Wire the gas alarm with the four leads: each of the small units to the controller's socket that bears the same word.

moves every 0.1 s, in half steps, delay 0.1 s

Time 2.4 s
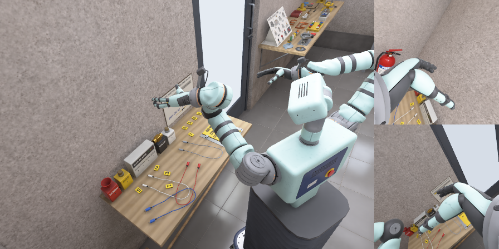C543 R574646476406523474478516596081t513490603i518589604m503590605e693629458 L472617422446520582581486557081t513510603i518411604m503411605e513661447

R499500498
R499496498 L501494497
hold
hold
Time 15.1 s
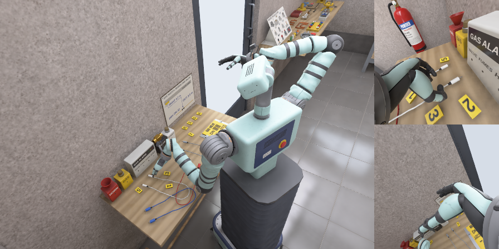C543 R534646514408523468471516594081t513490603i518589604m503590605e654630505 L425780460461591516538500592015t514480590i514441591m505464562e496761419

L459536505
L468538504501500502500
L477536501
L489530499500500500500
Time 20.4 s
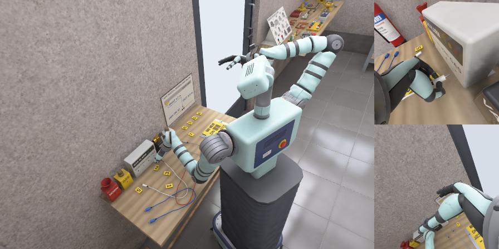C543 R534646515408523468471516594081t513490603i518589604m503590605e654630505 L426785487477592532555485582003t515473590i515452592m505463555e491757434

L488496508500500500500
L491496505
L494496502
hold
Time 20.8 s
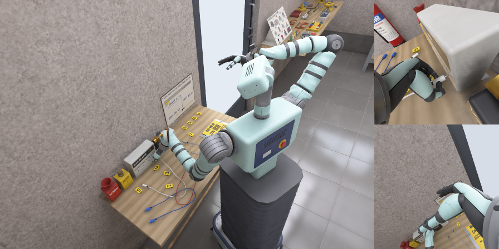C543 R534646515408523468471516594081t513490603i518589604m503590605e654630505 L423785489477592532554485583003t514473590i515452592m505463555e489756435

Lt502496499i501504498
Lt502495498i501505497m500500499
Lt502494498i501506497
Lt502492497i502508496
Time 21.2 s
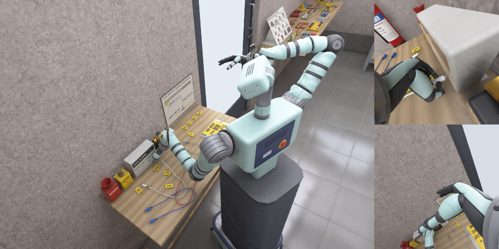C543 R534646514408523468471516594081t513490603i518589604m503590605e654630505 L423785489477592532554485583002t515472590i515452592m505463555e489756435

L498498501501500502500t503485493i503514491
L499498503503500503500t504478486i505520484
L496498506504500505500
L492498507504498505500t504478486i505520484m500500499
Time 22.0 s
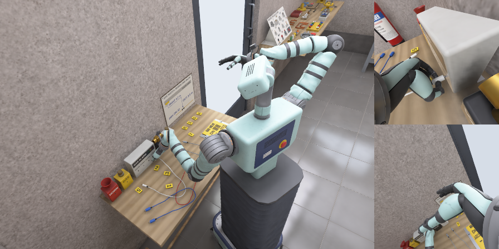C543 R535646514408523468471516594081t513490603i518589604m503590605e654630505 L422785490472590534554485583000t513470589i515453591m505463553e487756435

L489496512
L489496512
hold
hold
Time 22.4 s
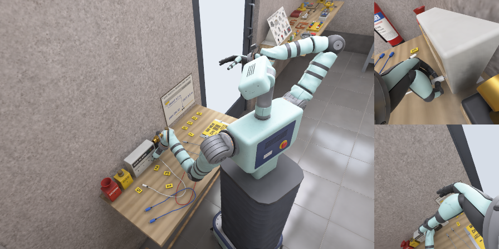C543 R535646513408523468471516594081t513490603i518589604m503590605e654630505 L421785491472590534554485583000t512470589i515453591m505463553e487756435

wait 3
L492496513
L492496515
hold
hold
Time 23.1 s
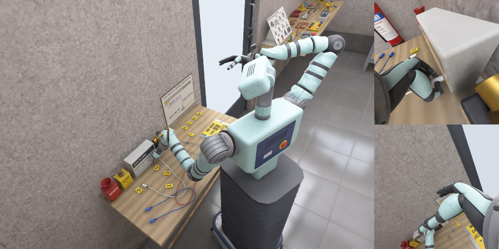C543 R535646513408523468471516594081t513490603i518589604m503590605e654630505 L421785491472590534554485583000t512470589i515452591m505463553e487756435

L490496516
hold
L492494513
hold
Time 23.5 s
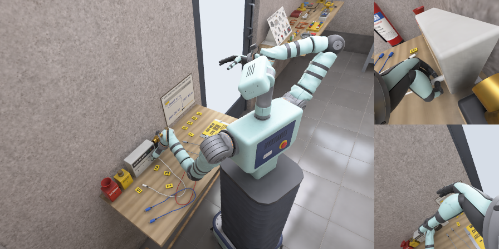C543 R534646514408523468471516594081t513490603i518589604m503590605e654630505 L420785491472590534554485583000t512470589i515452591m505463553e486755436

hold
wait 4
L499496504t503489494i503513493
L503496497t500501500i500501500
Li500499500
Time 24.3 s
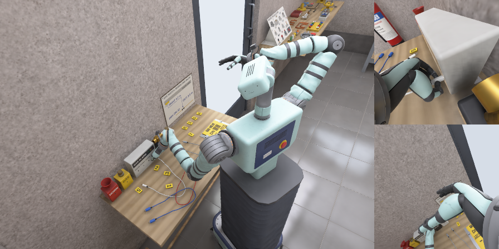C543 R534646514408523468471516594081t513490603i518589604m503590605e654630505 L421785491472590535554485583000t513470589i515452592m505463553e486756435

Lt499501500i500499500
L502496499t500501499i500499499
L503494497t500503499i500498499
L503476497t500509500i499491499m500501504
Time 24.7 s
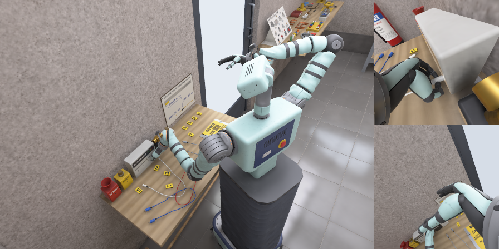C543 R534646515408523468471516594081t513490603i518589604m503590605e654630505 L421784491472590534554485583004t512472589i515449592m505463553e487756435

L506454494t501508501i499490499m500501506
L522436484499498503500i499494500m500501507
L534426468497496503500t502502501m500500505e537508509
L530438438495494504500m500500504e534514489
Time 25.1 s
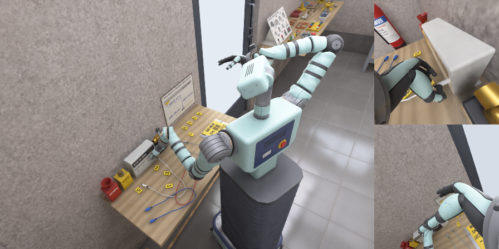C543 R534646515408523468471516594081t513490603i518589604m503590605e654630505 L424774489471590534554486583015t513480590i514441591m505464559e492757437

L519460410493492504500e529518466
L503480396491492505500e519518448
L489494392490494503500e509514436
L482502390492494502500e502512428
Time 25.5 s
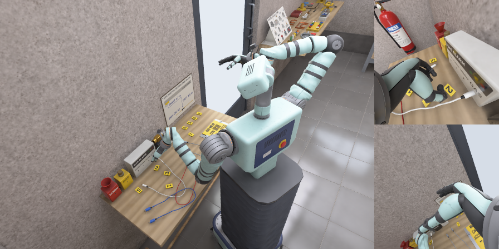C543 R534646515408523468471516594081t513490603i518589604m503590605e654630505 L427766472467590529550491586015t514480590i514441591m505464562e497760430

L479508393493492504500e501508424
L478516404493492504500e499504425
L481524420492494502500e498498427
L484536449492496502500
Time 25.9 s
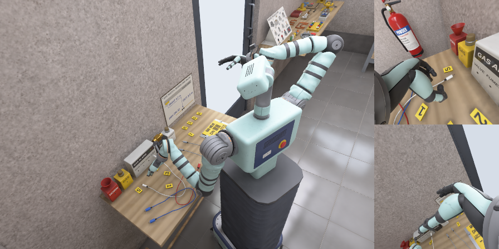C543 R534646514408523468471516594081t513490603i518589604m503590605e654630505 L422770447463590522546497589015t514480590i514441591m505464562e497762409

L486542477
L489534493498498501500
L494520500
L499508503
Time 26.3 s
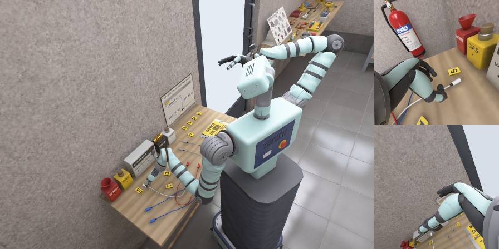C543 R534646514408523468471516594081t513490603i518589604m503590605e654630505 L419777442462591519544500590015t514480590i514441591m505464562e496761404

hold
hold
hold
hold
hold
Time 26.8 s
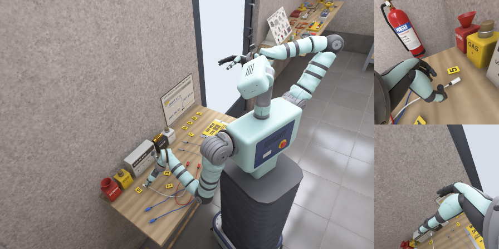C543 R534646514408523468471516594081t513490603i518589604m503590605e654630505 L419779442462591518544500590015t514480590i514441591m505464562e496761404

L488508502
L475522506e488500510
L466530507
L463536508501498502500
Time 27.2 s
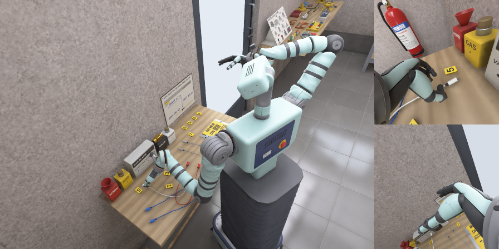C543 R534646514408523468471516594081t513490603i518589604m503590605e654630505 L415782443462591518544500590015t514480590i514441591m505464562e494761405

L468538506
L480536504
L490530501
L497524499
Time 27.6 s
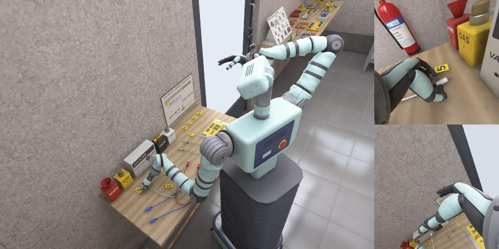C543 R534646514408523468471516594081t513490603i518589604m503590605e654630505 L408792444462591518543500590015t514480590i514441591m505464562e489759406

L502516499
L502510499
hold
hold
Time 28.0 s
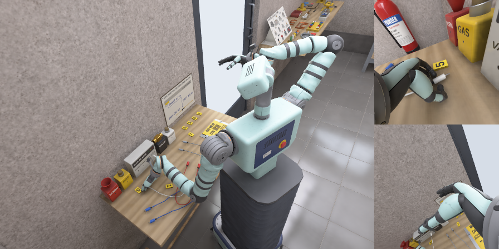C543 R534646514408523468471516594081t513490603i518589604m503590605e654630505 L409795444461590518543500590015t515480590i514441591m505464562e489759406

hold
Lt499497501i500502501
Lt500495501i501504501
Lt500495500
Li501505500
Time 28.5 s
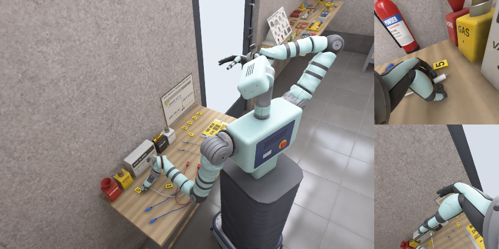C543 R534646514408523468471516594081t513490603i518589604m503590605e654630505 L409794444461590518543500590012t515478591i515444592m505464562e489759406

Li500505500
Li500505500
Lt499498500i500505500
Lt499497500i500505500
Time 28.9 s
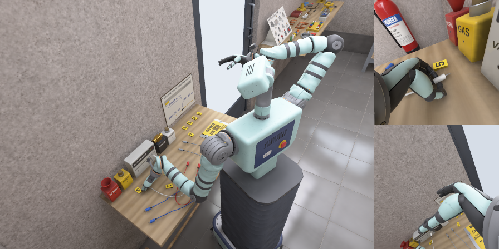C543 R534646514408523468471516594081t513490603i518589604m503590605e654630505 L409795444461590518543500590006t515475590i515449591m505464562e489759406

Li500505500
Lt500497500i501505500
Lt500500499i500501499
Lt500497499i501503498m500500498
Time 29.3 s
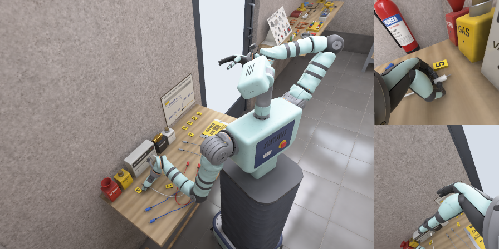C543 R534646514408523468471516594081t513490603i518589604m503590605e654630505 L409795444461590518543500590003t515474590i516453592m505464562e489759405

Lt500494497i501505496m500500497
hold
L500498500t500493498i501506497m500500497
L500488500m500500497e495498497
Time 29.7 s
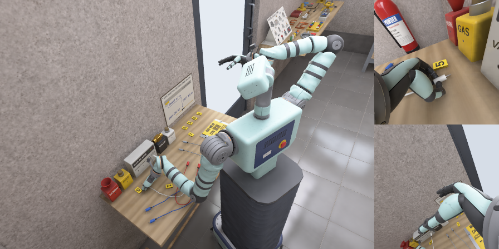C543 R534646514408523468471516594081t513490603i518589604m503590605e654630505 L409795444461590518543500590002t515473589i516453590m505464559e489759406

L499472498t501495499i501505499e496498499
L499446496503504497500t500497499i500503499m500500497e498498501
L496426495504508494500t500498499e496498501
L490414488506512492500e488496502
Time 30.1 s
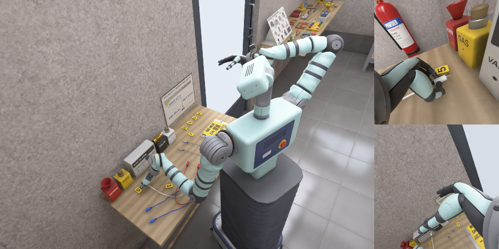C543 R534646514408523468471516594081t513490603i518589604m503590605e654630505 L408784444464591521546497589002t515473590i515453591m505464555e488759405

L483416478507516489500t501496498i501504498m500499499e479494500
L470452465507514489500t501495498m500499499e473488481
L459494458506512492500t501494498i501505498m500499498
L464524467504512492500i501506497
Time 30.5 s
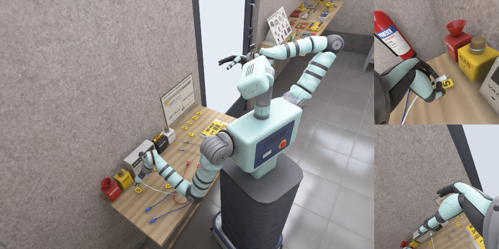C543 R534646514408523468471516594081t513490603i518589604m503590605e654630505 L403774438473592529554490584002t515473590i516453591m505463554e484757404

L476542485504510492500t501493497
L486540496503506495500
L494530502502504499500t501492497i501507496
L499520504502502499500
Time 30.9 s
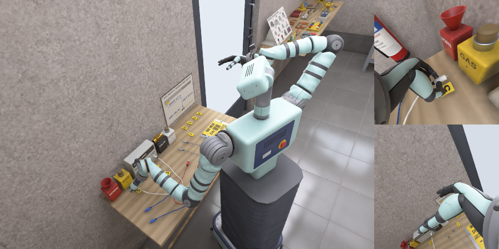C543 R534646514408523468471516594081t513490603i518589604m503590605e654630505 L398783435480592532559485579002t515473590i516453591m505462553e481755398

L501510502t501495498i501505498
L500504500t500497499i500504499
Lm500500501
L502496499i501504498
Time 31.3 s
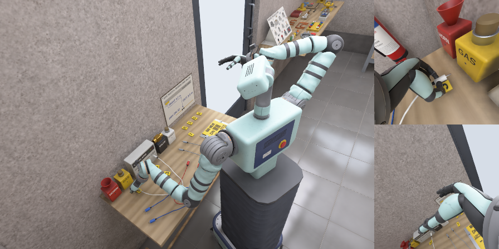C543 R534646514408523468471516594081t513490603i518589604m503590605e654630505 L398785436480592533559484579002t515473590i515453592m505462553e481755397

Lm500500502
hold
hold
hold
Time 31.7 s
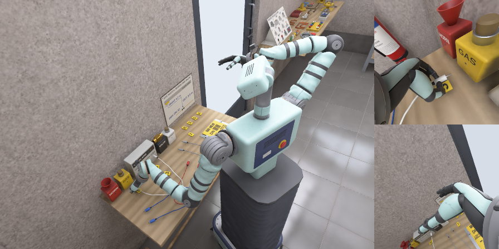C543 R534646514408523468471516594081t513490603i518589604m503590605e654630505 L398785436480592533559484579003t515473590i516453592m505463555e481755397

L494496506501498502500
L483496512501496502500e482494510
L476496516501496502500
L474496519503496501500
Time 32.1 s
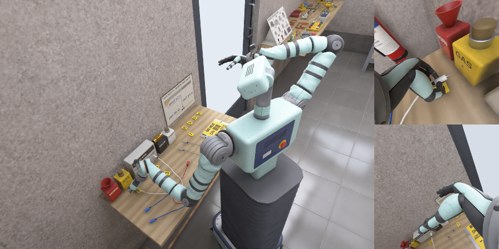C543 R534646514408523468471516594081t513490603i518589604m503590605e654630505 L394785438478592533558485580003t515473590i516453592m505463555e478754399

L478496517503496501500
L481496514
L485496511501498502500
L488496508
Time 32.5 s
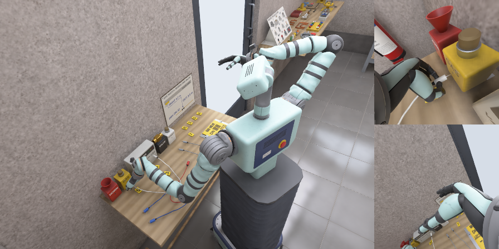C543 R534646514408523468471516594081t513490603i518589604m503590605e654630505 L390785441477591534556484581003t515473590i516453592m505463555e475753403

L493496504
L497496503
Lt502495498i501505497
Lm500500499
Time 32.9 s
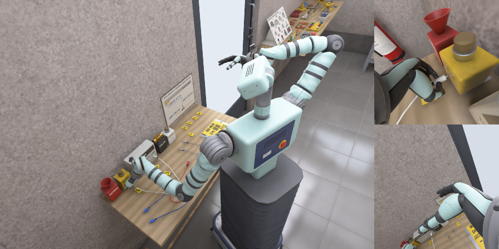C543 R534646514408523468471516594081t513490603i518589604m503590605e654630505 L389785442476591534556484582002t514473590i516453592m505463555e473752404

Lt502494498i501506497
Lt502493498m500500498
Lt502490496i501509495m500500499
L499498504t503483491i503515489
L497498505501500502500t504477485i505521483
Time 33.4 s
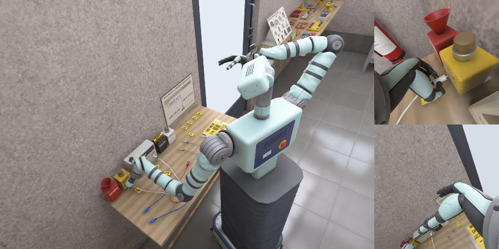C543 R534646514408523468471516594081t513490603i518589604m503590605e654630505 L389785442476591534556484582002t515472590i515453592m505462553e473752404

L496496506504500505500
L492496509504500505500
L491496511
L491496511501500502500m500500499
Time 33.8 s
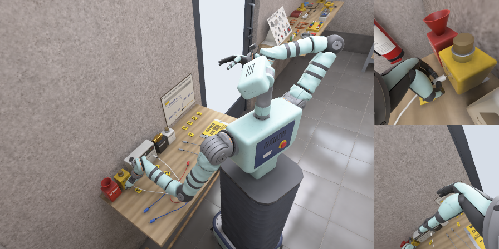C543 R534646514408523468471516594081t513490603i518589604m503590605e654630505 L388785443474590535556484581001t514471590i516453591m505463553e473752404

L492494513
L490494514
L490496514
L490496514
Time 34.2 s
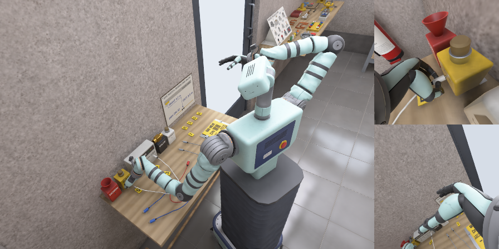C543 R535646513408523468471516594081t513490603i518589604m503590605e654630505 L387785444473590535556485582000t513471590i515453592m505463553e472752405

hold
hold
hold
hold
